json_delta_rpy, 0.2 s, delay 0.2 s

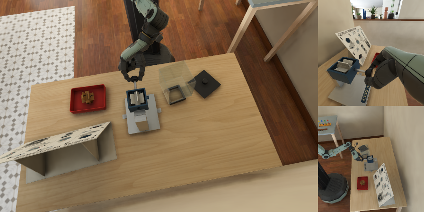R 682 108 1000, 59 9 -80, 26 -96 8, 17, tips 19 31 148, 20 80 150, 8 54 76, -13 52 67. Base. Camera 1094 282 1679, -39 -6 -92, -11 99 -3

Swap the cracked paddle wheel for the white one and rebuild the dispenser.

{"arm": {"position": {"x": 15.1, "y": 4.4, "z": 0.1}, "rotation": {"roll": 0.2, "pitch": 0.0, "yaw": 0.0}, "grip": 0.01}}
